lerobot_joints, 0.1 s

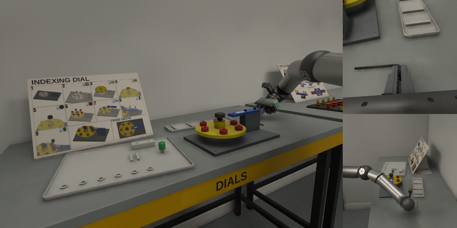R joints 111 77 -36 42 81 104 -129, -167 -633 15, 81 -14 -57, -17 -99 0, 4. Torso joints 499. Camera 587 10 260, -42 -88 -22, -89 44 -6
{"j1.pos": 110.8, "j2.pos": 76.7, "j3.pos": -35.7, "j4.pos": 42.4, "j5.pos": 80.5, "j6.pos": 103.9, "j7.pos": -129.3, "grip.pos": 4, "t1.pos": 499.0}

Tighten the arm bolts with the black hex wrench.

{"j1.pos": 109.7, "j2.pos": 75.4, "j3.pos": -37.3, "j4.pos": 43.6, "j5.pos": 80.4, "j6.pos": 103.9, "j7.pos": -129.2, "grip.pos": 0, "t1.pos": 498.5}
